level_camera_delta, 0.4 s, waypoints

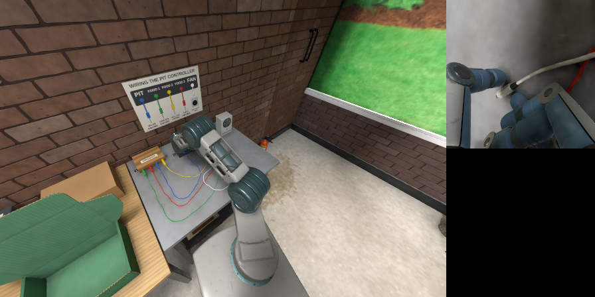R -57 733 669, 50 79 35, -86 51 8, 16, tips 0 -39 157, -16 0 125, 0 -4 147, 23 0 95. Base. Camera 738, 0 72 70, 100 0 0

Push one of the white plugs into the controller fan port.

R501503499499500500484t500520502i497500496m500491492r500500503 B500500500
